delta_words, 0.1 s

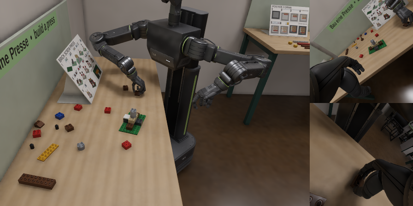R -53 717 1176, -14 99 0, 99 14 2, 26, tips 13 20 104, 20 59 105, 5 59 105, -9 34 53, -18 33 49. L 248 535 790, 0 100 1, 99 0 15, 40, tips 13 -13 104, 20 -66 105, 5 -65 105, -8 -34 55, -17 -32 50. Base. Camera 737, 4 56 83, 100 -8 0

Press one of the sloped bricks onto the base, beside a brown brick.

R left 1 up 9 near 2 cw 1 close 15t503532487i498481494m499482493r500500499l501500498 L open 1t500500500i500499500m500500500r500500500l500500500 B500500500
